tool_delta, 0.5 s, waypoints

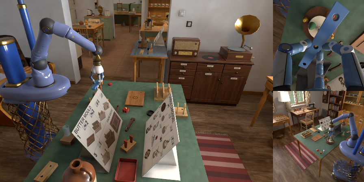R -292 597 1181, -7 100 -1, 99 7 -9, 23, tips 0 -26 146, 12 11 143, -12 11 143. Base. Camera 801, 1 49 87, 100 -1 0

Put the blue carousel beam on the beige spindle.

R501502529500500500485t500511496i497495498m504494497 B500500500
